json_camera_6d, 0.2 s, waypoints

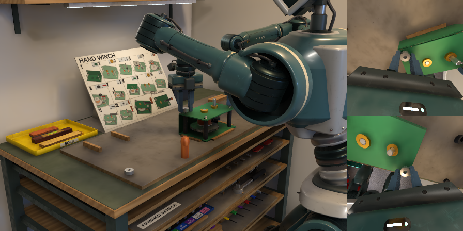R 204 -54 1347, 1 95 31, 18 -31 94, 25. L 41 -25 1285, 0 95 32, 94 -11 31, 25. Base. Camera 490, 0 -95 -32
{"right": {"position": [0.204, -0.054, 1.347], "rotation": [-0.984, -0.043, 0.171, 0.176, -0.306, 0.935], "gripper": 0.025}, "left": {"position": [0.041, -0.025, 1.285], "rotation": [-0.333, -0.296, 0.895, 0.943, -0.109, 0.314], "gripper": 0.025}, "base": [0.000, 0.000, 0.000]}

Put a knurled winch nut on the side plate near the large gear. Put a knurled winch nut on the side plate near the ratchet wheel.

{"right": {"position": [0.204, -0.050, 1.348], "rotation": [-0.985, -0.044, 0.169, 0.174, -0.306, 0.936], "gripper": 0.000}, "left": {"position": [0.040, -0.024, 1.286], "rotation": [-0.333, -0.297, 0.895, 0.943, -0.108, 0.315], "gripper": 0.000}, "base": [0.000, 0.000, 0.000]}
